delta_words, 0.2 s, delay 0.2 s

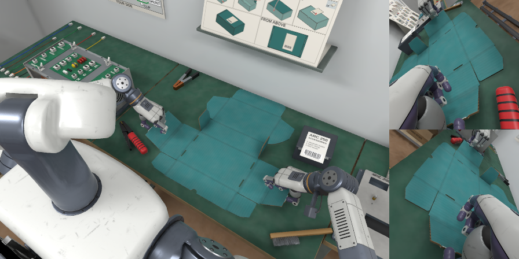R 224 864 444, -9 99 7, -77 -11 62, 31, tips 17 15 107, 16 78 107, 6 44 74, -10 41 66, -21 39 59. L -191 864 720, 9 99 -5, -88 10 47, 31, tips 16 -15 107, 16 -78 107, 6 -43 75, -10 -40 66, -22 -39 60. Base. Camera 913, -4 77 64, 100 5 0

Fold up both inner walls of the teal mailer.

R left 36 up 23 away 24 tipleft 1 close 4t499503498i500500500m500500500r500500500l500500500 L right 36 up 23 near 24 tipnear 1 tipright 1 close 4t500497498i500500500m500500500r500500500l500500500 B500500500
